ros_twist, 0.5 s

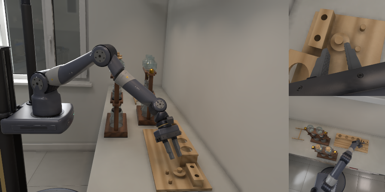R 679 -345 904, 31 -56 -77, -88 -48 0, 32. Base. Camera 432 -1152 1399, 12 95 -28, 99 -11 5

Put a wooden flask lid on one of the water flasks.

twist: {linear: {x: 0.011, y: -0.037, z: -0.043}, angular: {x: 0.00, y: 0.00, z: 0.00}}
gripper: {position: 0.032}
cmd_vel: {linear: {x: 0.000, y: 0.000}, angular: {z: 0.000}}
